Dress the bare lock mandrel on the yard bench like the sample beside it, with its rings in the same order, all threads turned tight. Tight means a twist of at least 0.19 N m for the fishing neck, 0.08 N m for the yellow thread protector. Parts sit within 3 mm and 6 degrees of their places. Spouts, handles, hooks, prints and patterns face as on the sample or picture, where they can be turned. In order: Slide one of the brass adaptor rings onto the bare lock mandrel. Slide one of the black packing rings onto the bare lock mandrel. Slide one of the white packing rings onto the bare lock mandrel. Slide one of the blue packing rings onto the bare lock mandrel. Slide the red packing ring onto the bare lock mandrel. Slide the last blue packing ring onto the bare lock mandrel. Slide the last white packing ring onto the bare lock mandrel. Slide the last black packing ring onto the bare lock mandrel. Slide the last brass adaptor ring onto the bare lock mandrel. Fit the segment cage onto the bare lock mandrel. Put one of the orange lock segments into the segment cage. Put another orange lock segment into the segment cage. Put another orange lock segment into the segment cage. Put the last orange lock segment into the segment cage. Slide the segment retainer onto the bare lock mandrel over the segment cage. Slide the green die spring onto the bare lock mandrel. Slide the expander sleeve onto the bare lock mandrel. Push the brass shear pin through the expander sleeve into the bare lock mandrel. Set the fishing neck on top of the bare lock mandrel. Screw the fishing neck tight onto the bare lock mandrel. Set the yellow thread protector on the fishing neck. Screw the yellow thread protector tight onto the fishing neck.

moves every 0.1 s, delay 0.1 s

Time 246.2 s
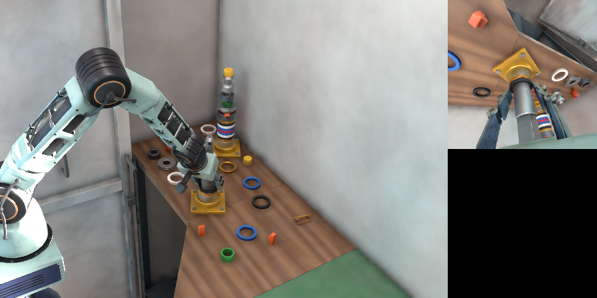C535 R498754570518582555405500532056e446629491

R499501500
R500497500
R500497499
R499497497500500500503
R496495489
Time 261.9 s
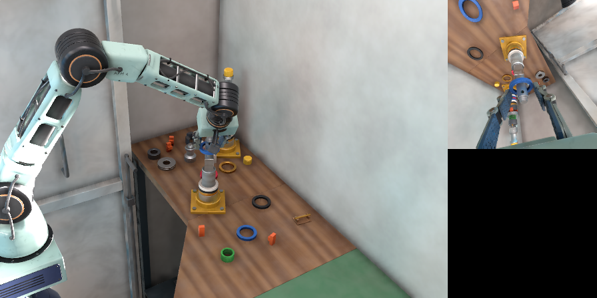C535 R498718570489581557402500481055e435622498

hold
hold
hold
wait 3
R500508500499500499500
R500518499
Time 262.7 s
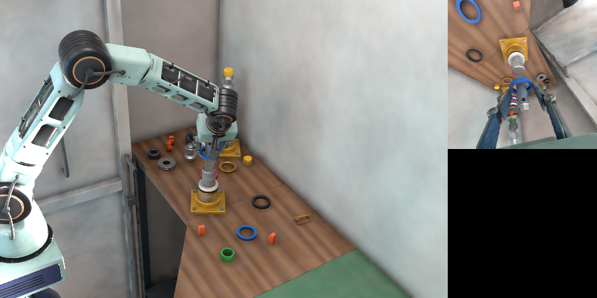C535 R498722570489582557402500481055e436623498

R500525500e509507506
R501529499
R500531499
R500529499
R500526499
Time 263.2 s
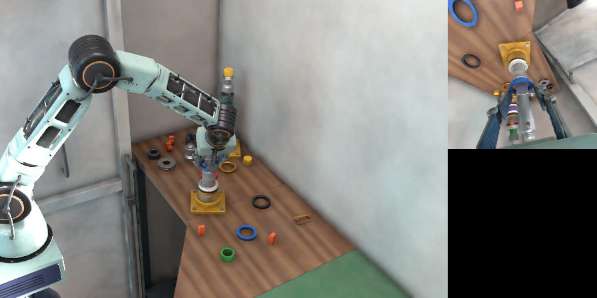C535 R498734570489582557402501481055e441626500

R500526499
R500526498
R500526498
R500522498
R500517498
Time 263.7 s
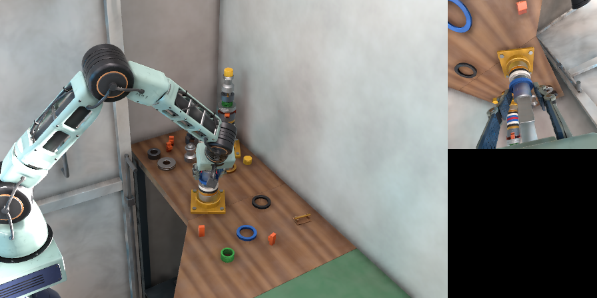C535 R498746570490582557402501481055e447631500

R500511499
hold
hold
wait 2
R500506499498499500510
R500505499498499500513
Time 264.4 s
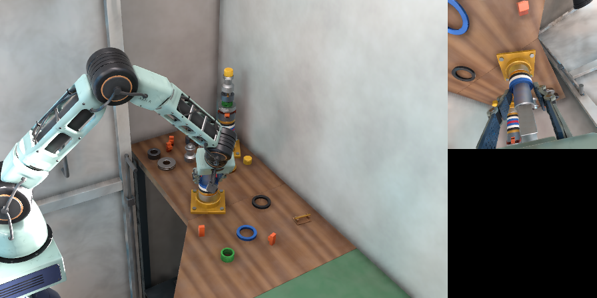C535 R498749570490582557402501481055e448633500

R500503499499500500500
R500497500
R500495498
R501496495500500500504
R504495486
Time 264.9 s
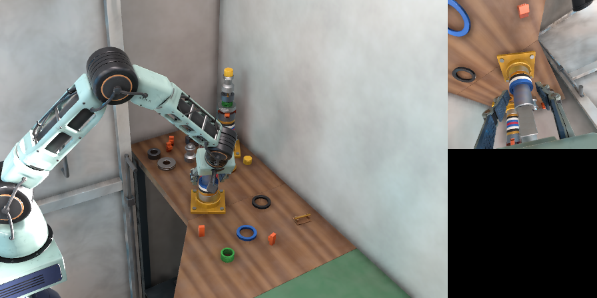C535 R498749569489582556402501480070e448633500

R505492476500501500503
R499490469500505500500
R489489468500511500500
R474491481499520500500
R462494495498527500500
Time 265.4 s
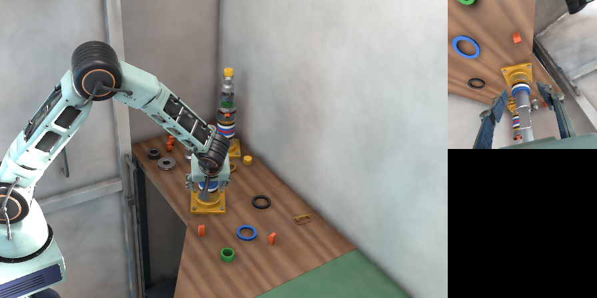C535 R496744555497582557400501494075e442626493

R457496504496529501500
R461495506494529502500
R473494509492523503500
R483493513492516504500
R490493514492513504500
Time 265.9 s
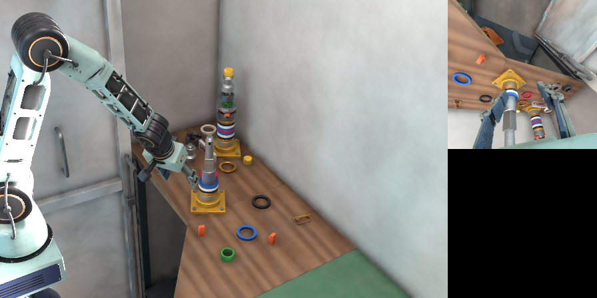C535 R477741559520587544409500542075e416613496

R491493514493514503500
R490491518498516500500
R490489521502517498500
R491490521504517497500
R498496527506516496500
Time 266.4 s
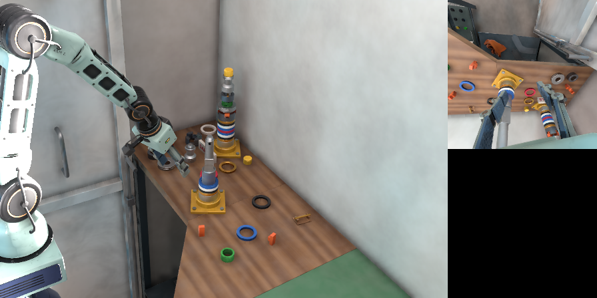C535 R472736568530590533425501566075e405612504

R506505532507514494500
R515512536507512493500
R522519537505510495500
R528525535502507498500
R531528533501505499500
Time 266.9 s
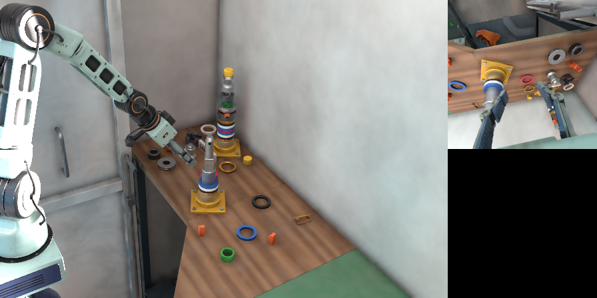C535 R480741586546583533442500581075e400617523

R531528532501504499500
R529527530501503500500
R525524525501503500500
R518518517
R510511511500501500500
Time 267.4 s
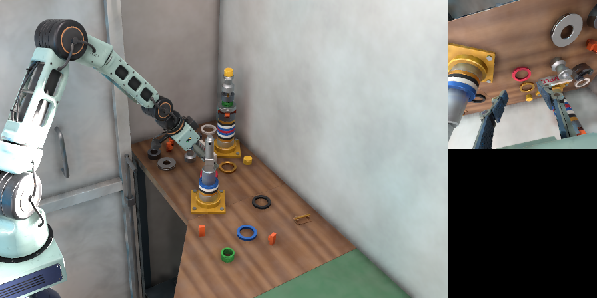C535 R496755602549582530447500585075e411633544

R505505504
hold
hold
hold
hold
R499507501
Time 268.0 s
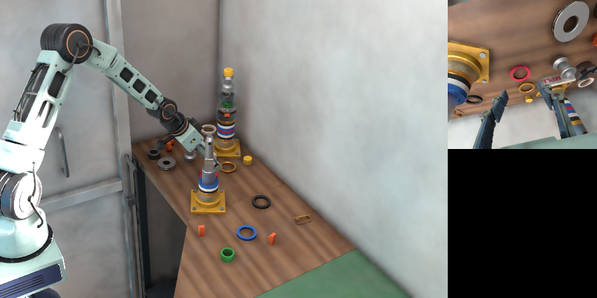C535 R498757603549582530448500585075e414637546

R499514501
R499520501
R499522501501500500493
R499518501
R499512500
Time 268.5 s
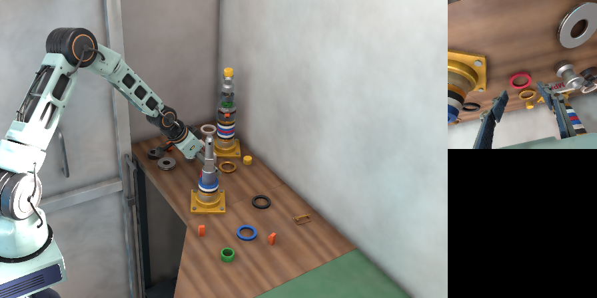C535 R497765604549582530448500585073e416641550

R499506499
hold
R501500500
R501500500500500500476
R500500500
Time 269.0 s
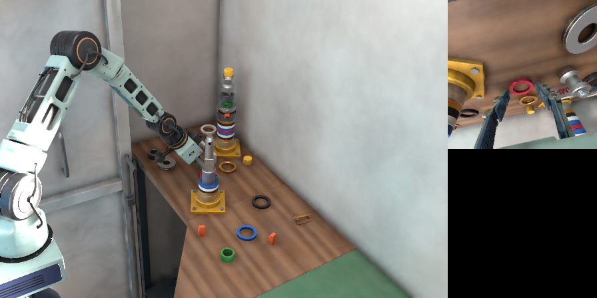C535 R497768604549582530448500585068e417643551

hold
hold
hold
hold
hold
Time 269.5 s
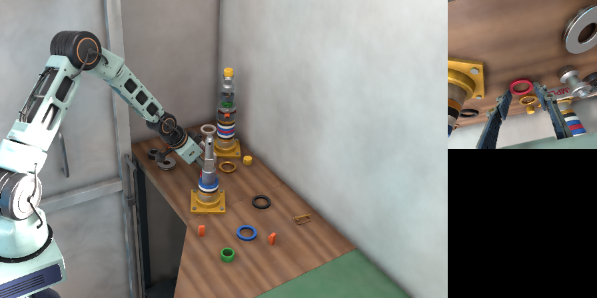C535 R497768604549582530448500585056e417643551

hold
R500491500500497500500
R500479501500494500500
R500466501500490501500
R499458500500486501500
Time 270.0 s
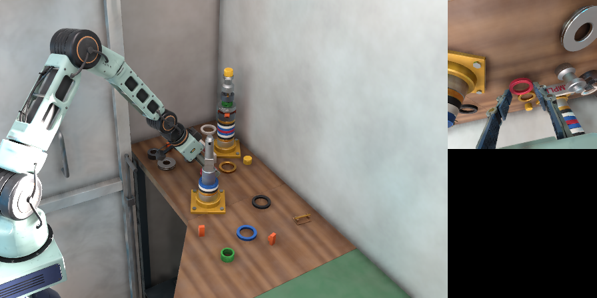C535 R497765604548582532445500584056e418640547

R499452500500484501500
R500449501500483500500
R500447502500482500500
R500447501500482500500
R500446500501482501500
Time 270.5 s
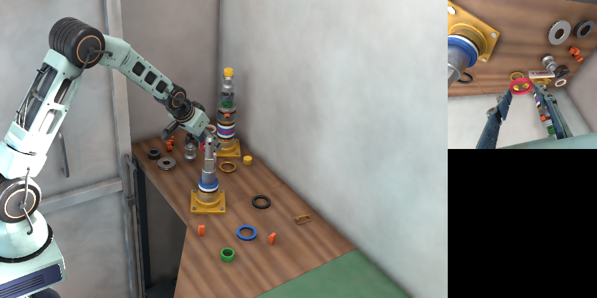C535 R497738604536582544423500563056e426625522

R500448499501482501500
R500449494500481501500
R500451488500479501500
R502458476501476501500
R503467466501475501500
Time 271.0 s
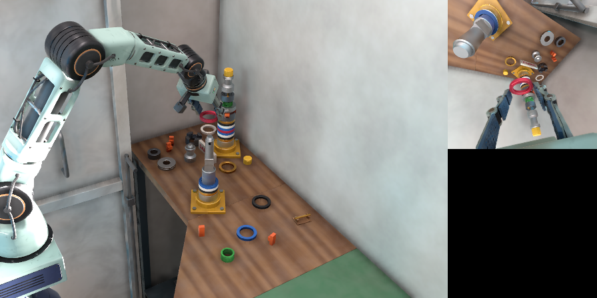C535 R497710601518582554405500532056e431620501

R504480457501477501500e508501471
R504493452500479501500
R503503452500480501500
R503510455500482501500
R502520471500489501500
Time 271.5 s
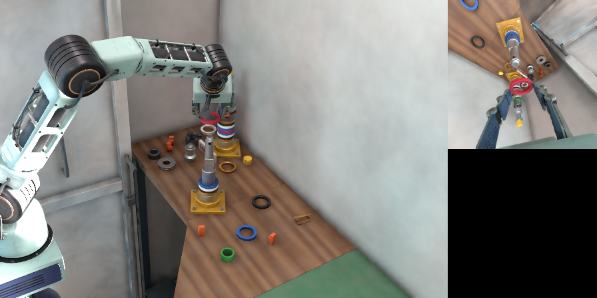C535 R498700578495582557400500491056e435621485

R501529488
R500537498499499500500
R500537500
R500531500
R500521500
